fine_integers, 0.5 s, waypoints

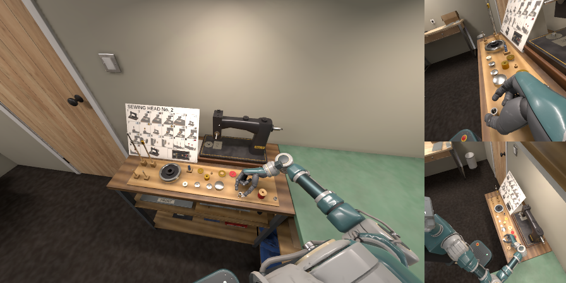R 371 -264 55, -42 67 -62, 84 53 0, 16, tips 15 25 124, 15 68 126, 6 44 74, -10 40 66, -21 39 60. Base. Head -21 44. Camera 129 -34 654, 68 -25 -69, -35 -94 0
37070,-26420,5482,-11057,-20048,-5360,1565,1500,2514,12427,1540,6801,12559,582,4357,7434,-969,3999,6630,-2088,3914,5967,0,0,0,-3602,7619

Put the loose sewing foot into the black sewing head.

37055,-26462,3464,-11007,-20045,-5348,1261,1501,2627,12427,1544,6682,12559,573,4346,7431,-950,3994,6621,-2062,3917,5976,-1,-1,2,-3600,7619
